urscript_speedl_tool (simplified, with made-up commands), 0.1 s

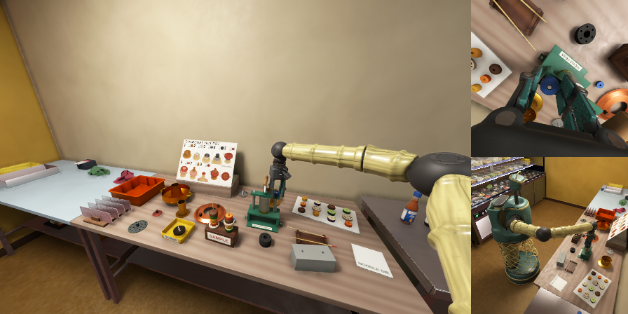R 219 447 731, 1 100 0, -100 1 -7, 39. Base. Camera 1453, 0 32 95, 100 0 0

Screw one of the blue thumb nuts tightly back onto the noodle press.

speedl(in_tool([0.000, 0.000, 0.000, 0.04, -0.03, -1.06]), a=5)
rq_move(210)
set_base([0.000, 0.000, 0.00])
